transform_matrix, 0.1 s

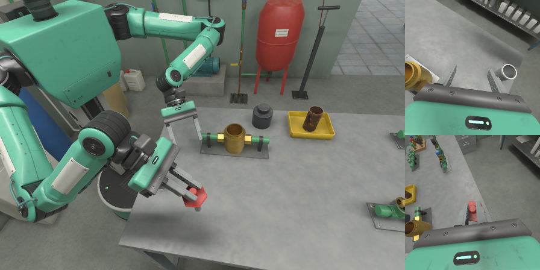R 774 -163 268, 75 20 -64, 25 -97 0, 17. L 601 9 151, 59 -43 -68, -59 -80 0, 76. Base. Camera 937 -292 673, -44 50 -75, 81 58 -9
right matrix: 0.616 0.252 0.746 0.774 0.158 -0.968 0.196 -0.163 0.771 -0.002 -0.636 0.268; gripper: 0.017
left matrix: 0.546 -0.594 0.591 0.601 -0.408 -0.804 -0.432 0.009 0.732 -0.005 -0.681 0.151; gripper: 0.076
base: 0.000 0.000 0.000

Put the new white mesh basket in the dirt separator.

right matrix: 0.616 0.252 0.747 0.774 0.158 -0.968 0.196 -0.163 0.772 -0.003 -0.636 0.269; gripper: 0.009
left matrix: 0.517 -0.649 0.558 0.567 -0.446 -0.761 -0.472 -0.036 0.731 -0.004 -0.683 0.149
